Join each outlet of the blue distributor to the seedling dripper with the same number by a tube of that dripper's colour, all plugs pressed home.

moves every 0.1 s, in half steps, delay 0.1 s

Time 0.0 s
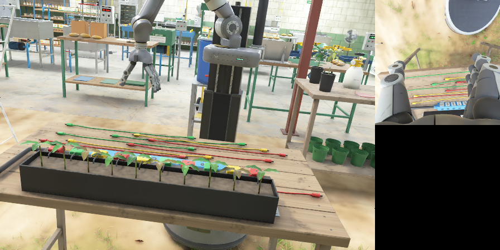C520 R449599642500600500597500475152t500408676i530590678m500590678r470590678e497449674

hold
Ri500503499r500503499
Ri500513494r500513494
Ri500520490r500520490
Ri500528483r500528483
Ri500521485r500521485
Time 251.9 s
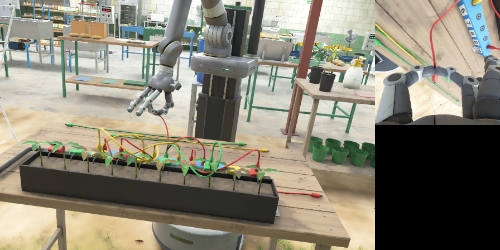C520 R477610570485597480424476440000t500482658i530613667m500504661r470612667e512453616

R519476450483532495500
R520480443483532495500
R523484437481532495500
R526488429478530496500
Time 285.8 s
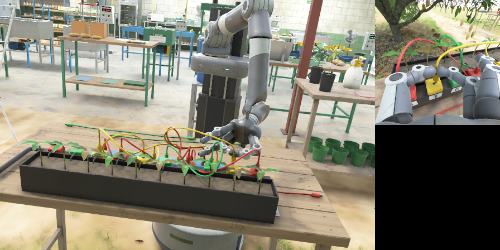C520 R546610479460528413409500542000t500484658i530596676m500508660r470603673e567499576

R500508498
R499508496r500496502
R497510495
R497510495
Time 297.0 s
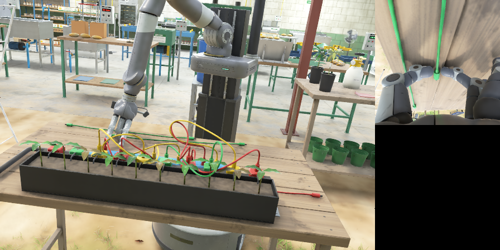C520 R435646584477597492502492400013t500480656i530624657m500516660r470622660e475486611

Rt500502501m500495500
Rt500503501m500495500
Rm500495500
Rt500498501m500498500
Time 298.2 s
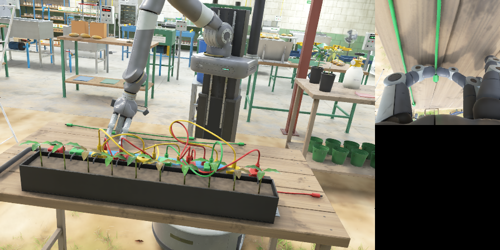C520 R435640583477597491501491400001t500483657i530610668m500507659r470609669e474481616

R501440496500526500500t500505498i500492505m500492496r500492505
R504452490500534498500t500506497i500492505m500491495r500495503
R503466492500536498500t500507497i500492504m500489494r500501499
R501476494502536498500t500508496m500488493r500500499
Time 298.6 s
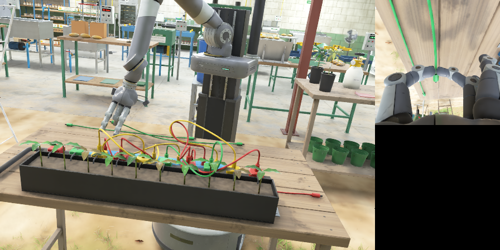C520 R435630582476597497477491403001t500483657i530601674m500507659r470603673e476474622

R499480492502536500500t500509496i500496502m500487493r500499501
R502482490500536500500i500496502r500496502
R502484490500536498500r500496502
R499482492500538498500r500500499
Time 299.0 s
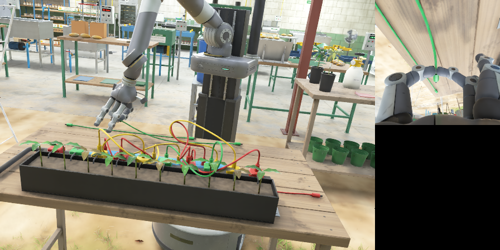C520 R435625580477597504451492413000t500484658i530595676m500507660r470600674e477473621

R499484492500538498500i500499500r500499500
R502484488500536498500r500497501
R502484488500534498500m500486492r500495502
R500484486498536498500e498502500
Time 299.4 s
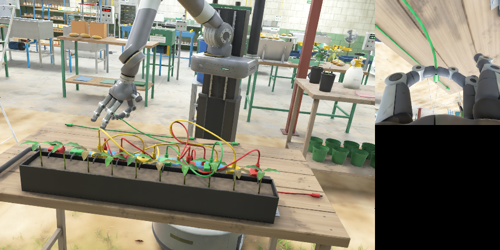C520 R435622578480598510429493430000t500484658i530594676m500507660r470598675e478473619

R502486486498536498500e496504501
R502486486496536497500
R503486484496536497500
R501486482497536495500
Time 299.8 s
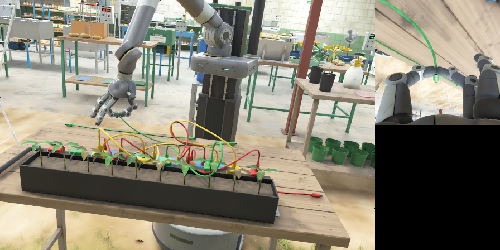C520 R436619575486598513412493453000t500484658i530594676m500507660r470596676e478474619

R501488482495534495500
R501488482492534497500
R503486480490536496500
R504488476490536496500
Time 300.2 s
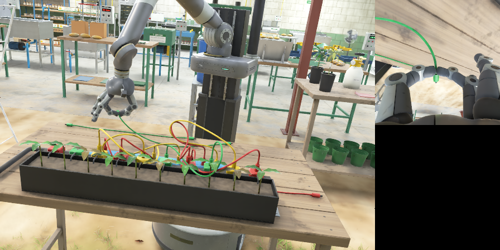C520 R437616570492599511402495479000t500484658i530594676m500507660r470596676e478474619

R502490474488534498500
R505490472486534498500
R505490470484534499500
R503492468482532501500
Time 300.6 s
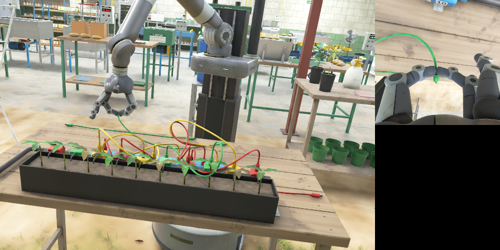C520 R438614564495600503400495506000t500484658i530594676m500507660r470596676e478473620

R504492466480530501500
R506492465477528502500t500508496m500488493r500498501
R506492463477526504500t500505498i500499500m500492496
R507494461475524506500m500493496
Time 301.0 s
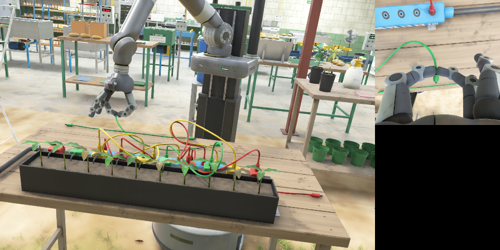C520 R439612556493599488404496528000t500484658i530594676m500507660r470595676e479471621

R505494460472524509500
R506494463470520511500i500501500
R507494461470516511500t500506497m500491495
R507494461469514513500t500507496m500490494
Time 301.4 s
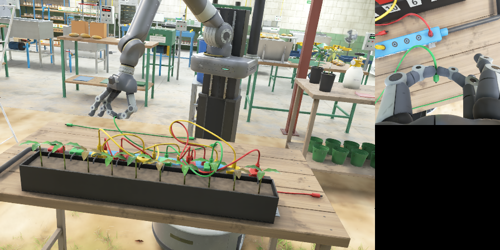C520 R440611547482593469410497543000t500484658i530594676m500507660r470594676e484468619

R507494461467514515500t500506497m500491495
R508496463467512517500t500507496m500490494
R506496466468508519500t500508496m500488493e546506447
R503498468468506519500m500487492
